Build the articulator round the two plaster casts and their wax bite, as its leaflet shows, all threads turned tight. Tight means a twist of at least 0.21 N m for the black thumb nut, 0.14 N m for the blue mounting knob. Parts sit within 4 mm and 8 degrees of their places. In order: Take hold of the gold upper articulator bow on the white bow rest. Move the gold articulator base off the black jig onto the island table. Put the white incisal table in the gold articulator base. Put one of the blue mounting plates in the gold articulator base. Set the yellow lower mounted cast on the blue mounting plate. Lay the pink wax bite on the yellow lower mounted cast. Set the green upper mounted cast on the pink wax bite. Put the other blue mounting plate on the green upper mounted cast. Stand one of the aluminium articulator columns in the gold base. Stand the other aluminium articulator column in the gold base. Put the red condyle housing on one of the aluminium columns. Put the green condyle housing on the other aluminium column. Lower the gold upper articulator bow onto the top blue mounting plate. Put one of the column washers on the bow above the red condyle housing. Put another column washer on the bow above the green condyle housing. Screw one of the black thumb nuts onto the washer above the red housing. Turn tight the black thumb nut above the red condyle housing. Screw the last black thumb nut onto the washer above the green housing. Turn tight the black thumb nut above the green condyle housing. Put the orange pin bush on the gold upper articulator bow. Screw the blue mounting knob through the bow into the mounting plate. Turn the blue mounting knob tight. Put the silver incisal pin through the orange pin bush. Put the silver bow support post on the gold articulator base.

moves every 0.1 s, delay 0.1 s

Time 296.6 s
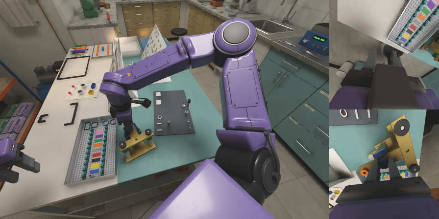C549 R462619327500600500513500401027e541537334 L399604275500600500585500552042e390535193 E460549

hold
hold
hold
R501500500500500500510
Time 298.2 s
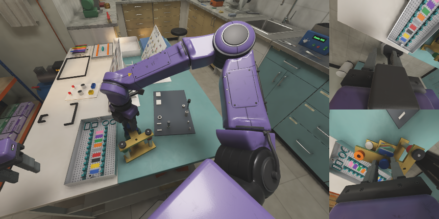C549 R462619327500600500597500474037e541538335 L399604275500600500585500552042e390535193 E460549

R500500500500429500500
R500500500500428500500
R500500500500428500500
R500500500500429500500
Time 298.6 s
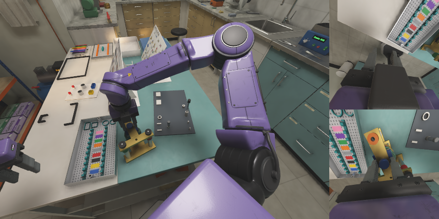C549 R462619327500600500583500555037e541539335 L399604275500600500585500552042e390535193 E460549

R500500500500429500500
R500499500500429501500
R500499500500428501500
R500499500500428500500
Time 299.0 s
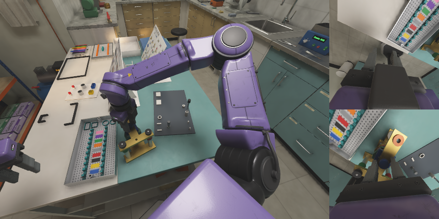C549 R462619327500600500515500599037e542540336 L399604275500600500585500552042e390535193 E460549

R500500500500428500500
R500500500500429500500
R500500500500429500500
R501500500500429500500
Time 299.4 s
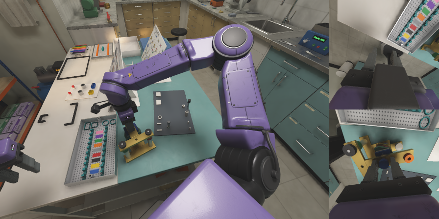C549 R462619327500600500436500577037e542540336 L399604275500600500585500552042e390535193 E460549

R501500500500429500500
R500500500500433500500
R500500500500452500500
R500500500500474500482
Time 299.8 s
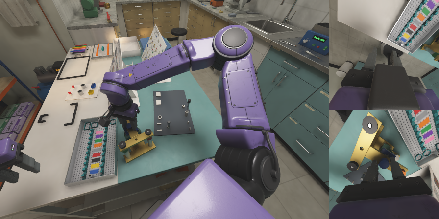C549 R462619327500600500401500510037e542541336 L399604275500600500585500552042e390535193 E460549

hold
hold
hold
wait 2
R500500499500524500500e498497498
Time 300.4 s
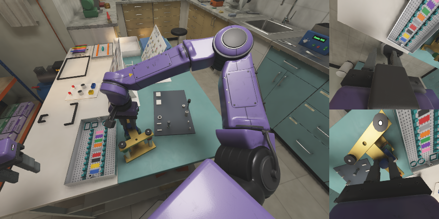C549 R462619327500600500400500502027e542541336 L399604275500600500585500552042e390535193 E460549

R500500499500548500500
R500500499500567500490
R500500499500572500500
R500500499500573500500
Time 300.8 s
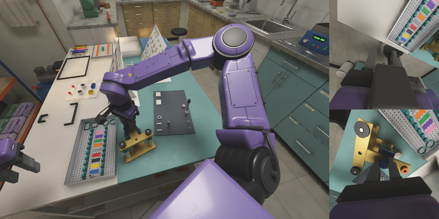C549 R462619327500600500421500562027e541540336 L399604275500600500585500552042e390535193 E460549

R500500500500573500500
R500500500500573500500
R500500500500573500500
R500500500500573500500e499497498
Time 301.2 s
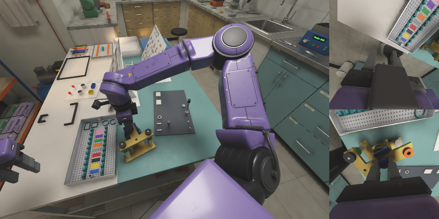C549 R462619327500600500496500600027e541540336 L399604275500600500585500552042e390535193 E460549

R499500500500573500500
R499500500500573500500
R499500500500573500500
R500500501500573500500
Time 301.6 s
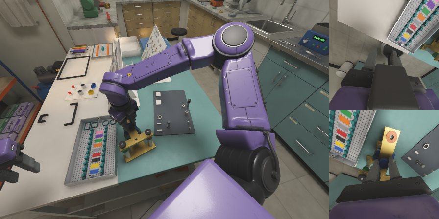C549 R462619327500600500573500568027e541539335 L399604275500600500585500552042e390535193 E460549

R500500501500570500500
R500500501500558500500
R500500501500543500500
R500500501500533500500
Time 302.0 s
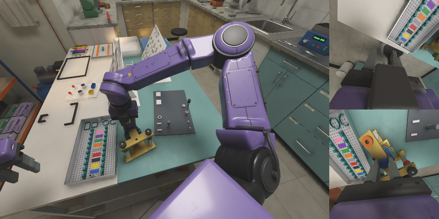C549 R462619327500600500600500504027e541539335 L399604275500600500585500552042e390535193 E460549

R500500501500528500500
R500500501500522500500
R500500500500495500500
R500500500500488500500
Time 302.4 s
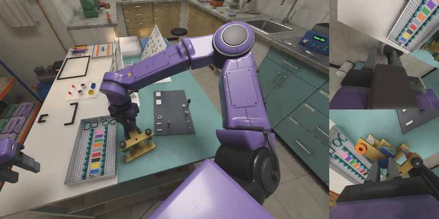C549 R462619327500600500598500480027e541538335 L399604275500600500585500552042e390535193 E460549

hold
hold
hold
R500500500500508500500
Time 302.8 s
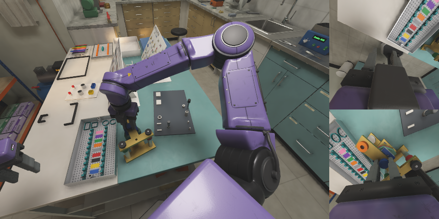C549 R462619327500600500600500490027e541539335 L399604275500600500585500552042e390535193 E460549

R500501500500516500500
R500501500500517500500
hold
hold
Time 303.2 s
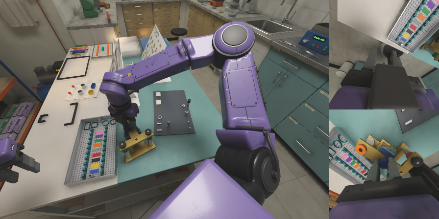C549 R462619327500600500597500476027e541539335 L399604275500600500585500552042e390535193 E460549

hold
hold
R500501500500501500510
R500501500500501500509
hold
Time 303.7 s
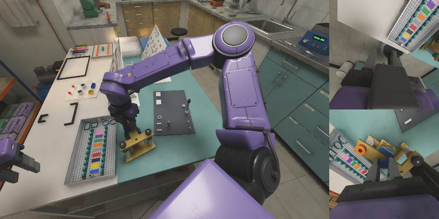C549 R462620327500600500597500475036e541539335 L399604275500600500585500552042e390535193 E460549

hold
R501493500
R501481501
R511473507
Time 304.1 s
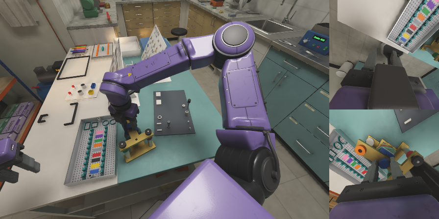C549 R462618327500600500597500475036e542538335 L399604275500600500585500552042e390535193 E460549

R529474517
R547482527
R559490534
R564496537500500500493
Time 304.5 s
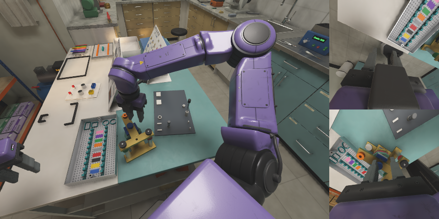C549 R474610334499600500597501474036e557538334 L399604275500600500585500552042e390535193 E460549

R565499537
R565500536
R564500536e557543489
R564500537e551559491
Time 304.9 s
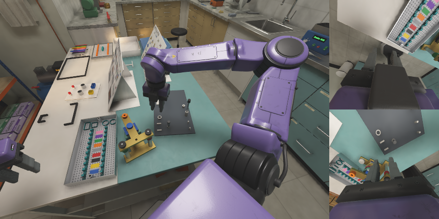C549 R496610347498600500597502474029e579548330 L399604275500600500585500552042e390535193 E460549

R565501537e545570490
R565501537e537569487
R564501537e528562485
R556501532e519546486
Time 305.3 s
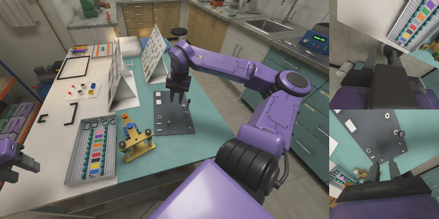C549 R517610360498600500597502475029e593572326 L399604275500600500585500552042e390535193 E460549

R545501525e512528489
R530501516e507514492
R516500509e503506496
hold
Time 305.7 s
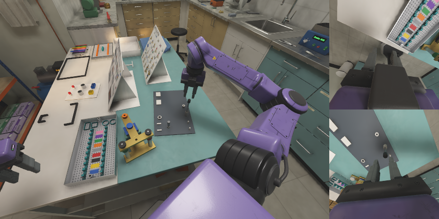C549 R529610367499600500597501474029e596580322 L399604275500600500585500552042e390535193 E460549

hold
hold
hold
hold
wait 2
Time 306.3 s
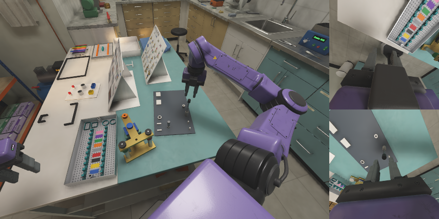C549 R530610367500600500597500474029e596580323 L399604275500600500585500552042e390535193 E460549

hold
R500510501500501499500
R500520501
R500528500
R500528500
R500523500
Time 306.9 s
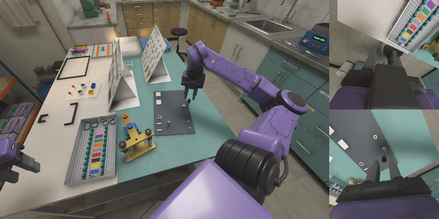C549 R530616368501600500596499474029e597582322 L399604275500600500585500552042e390535193 E460549

R500516500
R500509499
hold
hold
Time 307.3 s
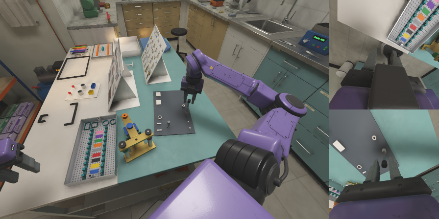C549 R530622367501600500596499474029e597584321 L399604275500600500585500552042e390535193 E460549

hold
R500499500500500500482
hold
hold
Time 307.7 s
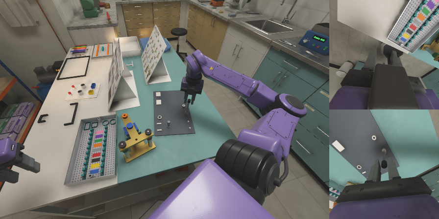C549 R530622367501600500596499474015e597584321 L399604275500600500585500552042e390535193 E460549

R500500500
R500500500500500500494
R500500500500500500504
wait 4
R500491500
R499481500
R496464499
